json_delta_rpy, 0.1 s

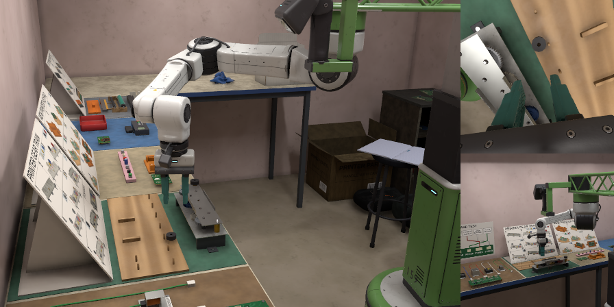R 762 119 102, 0 0 -100, 100 -10 0, 37. Base. Camera 806 1259 626, -15 -93 -34, -99 15 2

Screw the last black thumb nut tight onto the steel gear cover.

{"arm": {"position": {"x": 3.8, "y": 9.9, "z": -5.8}, "rotation": {"roll": -0.1, "pitch": 0.1, "yaw": 11.1}}}
